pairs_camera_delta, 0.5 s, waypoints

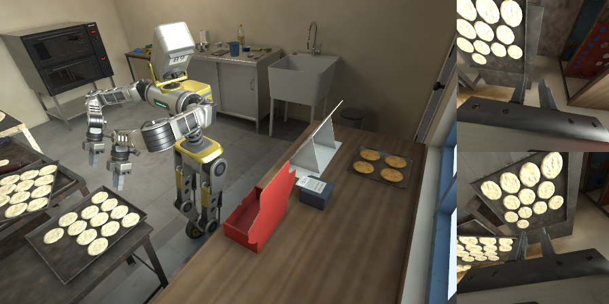R -632 58 1170, -21 94 28, 74 34 -58, 25. L -455 140 1028, -19 94 28, 74 33 -59, 25. Base. Camera 865, -9 -81 -57

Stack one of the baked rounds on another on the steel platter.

R: position x=+0 y=+0 z=+0 | L: position x=+0 y=+0 z=+0 | base forward=-23 left=+0 turn_left=-0.3
